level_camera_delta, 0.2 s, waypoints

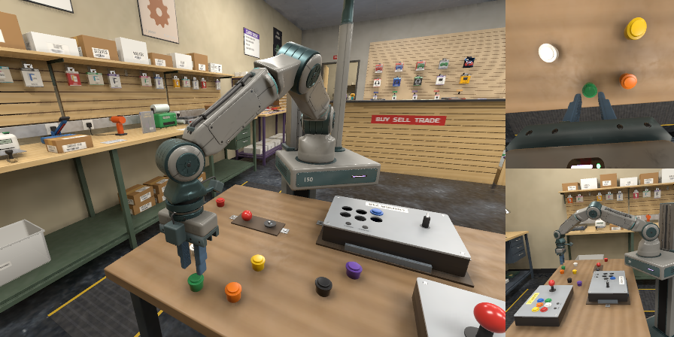R -131 329 383, 0 100 -1, 88 0 -47, 31. Base. Camera 391, -1 31 95, 100 2 0

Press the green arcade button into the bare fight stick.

R500513501500501500505 B500500501
